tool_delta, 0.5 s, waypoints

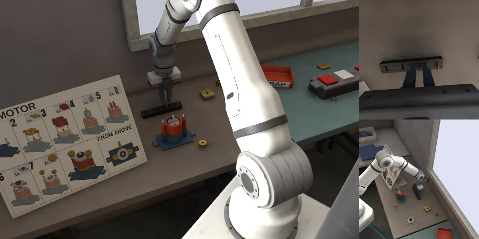R -68 650 875, 0 100 0, 93 0 36, 14. Camera 698, -2 65 76, 100 3 0

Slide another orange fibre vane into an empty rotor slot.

R500500499500500500494
